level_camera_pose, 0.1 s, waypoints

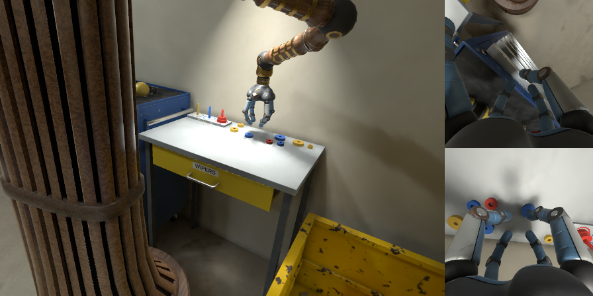R 203 395 1225, 0 100 0, -37 0 93, 52, tips 0 -36 179, 36 0 179, 0 36 179, -36 0 179. L -555 308 1241, 0 100 0, -43 0 -90, 20, tips 0 14 179, 140 0 161, 0 -26 179, -45 0 179. Base. Camera 1342, 3 41 91, 100 -8 0
R551599556500600500463500593052t500500500i500500500m500500500r500500500 L361577560500600500457500410020t500500500i500500500m500500500r500500500 B500500500

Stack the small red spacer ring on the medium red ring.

R561601547500600500458500591052m500501500 L361577560500600500457500410021m501500500r500500501 B501500500
